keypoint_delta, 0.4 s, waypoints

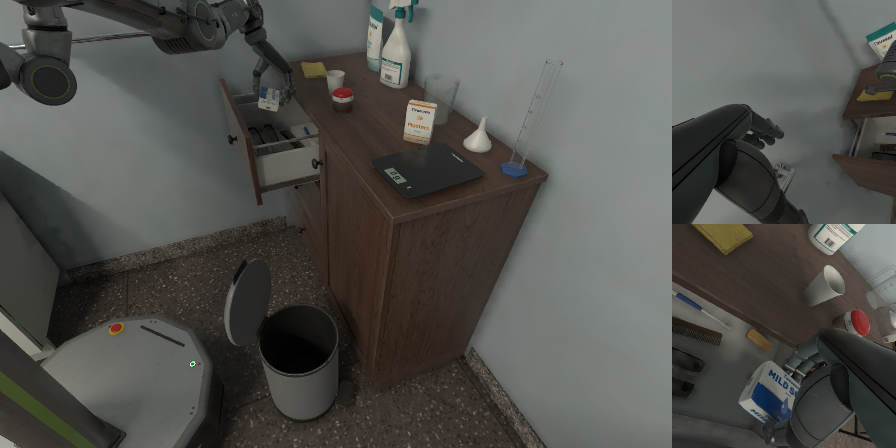R -204 476 1119, -26 94 -20, 95 29 12, 56, tips 17 15 148, 25 88 149, 4 88 149, -15 88 145, -33 84 130. L -551 176 1107, 4 94 32, -33 32 -89, 114, tips 18 13 147, 25 -124 148, 5 -125 149, -15 -125 145, -33 -123 122. Camera 1357, 0 67 74, 100 0 0

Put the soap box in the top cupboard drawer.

R500608500514505503485496499t499529495i499484497m500492498r501495499l500500500 L500608500500501500500501500
